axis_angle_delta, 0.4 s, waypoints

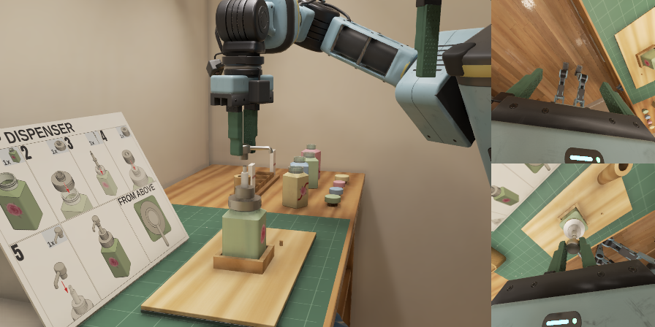R 488 -319 222, -1 -1 -100, -90 -44 1, 24. L 425 80 356, 0 0 -100, 0 -100 0, 110. Base. Camera 824 421 349, -41 -89 -19, -91 42 0

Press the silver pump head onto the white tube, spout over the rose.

right position: -0.3 -0.1 -0.7; rotation: 0.10 -0.07 -0.99 0.2; gripper: 1.2
left position: 0.0 0.0 0.0
